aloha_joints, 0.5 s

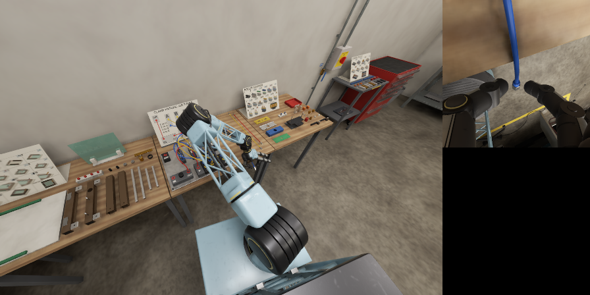R joints -20 74 -47 107 54 31 42, 583 -262 854, -20 -33 -92, -5 -93 35, 23, tips 0 -24 176, 30 125 157, 0 22 178, -30 123 159. Torso joints 687. Base. Head -17 49. Camera 15 180 1836, 63 -20 -75, -30 -96 0
[-0.358, 1.298, -0.817, 1.865, 0.934, 0.549, 0.733, 0.15, 0.000, -0.024, 0.176, 0.030, 0.125, 0.157, 0.000, 0.022, 0.178, -0.030, 0.123, 0.159, 0.687, 0.000, 0.000, 0.000, -0.301, 0.850]

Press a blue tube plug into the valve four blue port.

[-0.342, 1.311, -0.803, 1.857, 0.940, 0.535, 0.727, 0.14, 0.000, -0.022, 0.176, 0.030, 0.125, 0.157, 0.000, 0.021, 0.178, -0.030, 0.125, 0.156, 0.687, 0.000, 0.000, 0.000, -0.298, 0.850]
